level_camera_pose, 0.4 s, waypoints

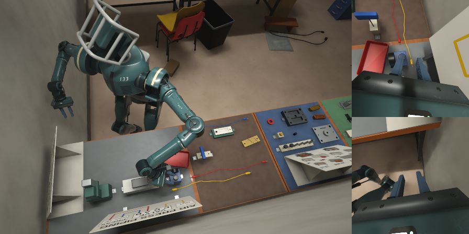R -648 1161 589, 14 86 -49, -96 -1 -29, 32. L 34 1039 168, 63 77 -10, -15 0 -99, 32. Base. Camera 1223, 5 89 46, 100 -5 0
R338790397514586451404499471032 L508760292563577490485500401032 B500500500

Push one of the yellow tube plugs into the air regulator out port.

L511761292563577490485499401032
